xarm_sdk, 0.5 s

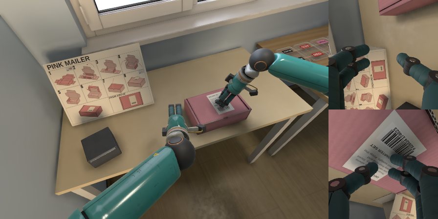R 659 37 98, 21 31 -93, -79 62 2, 16, tips 0 -16 145, 12 18 148, -12 15 146. L 572 267 175, 81 -18 -56, -55 12 -83, 40, tips 0 29 146, 12 -28 146, -12 -28 147. Base. Camera 239 351 657, 62 -9 -78, -24 -97 -8
right.set_servo_cartesian([659.4, 37.2, 97.6, 178.6, 21.9, -128.7])
right.set_gripper_position(105)
right.move_thumb(0.0, -16.3, 145.4)
right.move_index(11.5, 18.2, 147.7)
right.move_middle(-11.5, 14.6, 146.4)
left.set_servo_cartesian([572.2, 267.0, 174.5, -124.3, 0.0, -102.7])
left.set_gripper_position(269)
left.move_thumb(0.0, 28.8, 145.7)
left.move_index(11.5, -28.2, 146.2)
left.move_middle(-11.5, -28.0, 146.6)
base.move(0.0, 0.0, 0.0)

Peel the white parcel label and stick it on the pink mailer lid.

right.set_servo_cartesian([670.9, 35.3, 89.4, 179.5, 21.8, -128.6])
right.set_gripper_position(80)
right.move_thumb(0.0, -16.2, 145.4)
right.move_index(11.5, 10.2, 146.7)
right.move_middle(-11.5, 14.2, 146.4)
left.set_servo_cartesian([573.5, 267.0, 173.8, -124.4, -0.1, -102.7])
left.set_gripper_position(266)
left.move_thumb(0.0, 28.7, 145.5)
left.move_index(11.5, -28.3, 146.1)
left.move_middle(-11.5, -28.4, 146.5)
